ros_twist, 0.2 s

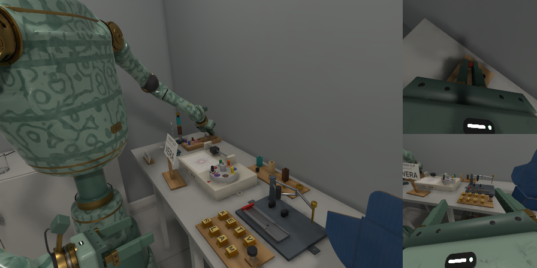R 298 -256 175, 65 76 -8, 75 -61 25, 110. L 327 692 45, 28 57 -77, 90 -44 0, 10. Base. Camera 543 -630 543, -19 92 -35, 98 18 -8

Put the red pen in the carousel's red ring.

right_twist: {linear: {x: 0.000, y: 0.000, z: 0.000}, angular: {x: 0.00, y: 0.00, z: 0.00}}
right_gripper: {position: 0.110}
left_twist: {linear: {x: 0.000, y: 0.001, z: 0.056}, angular: {x: 0.00, y: 0.00, z: 0.00}}
left_gripper: {position: 0.000}
cmd_vel: {linear: {x: 0.000, y: 0.000}, angular: {z: 0.00}}
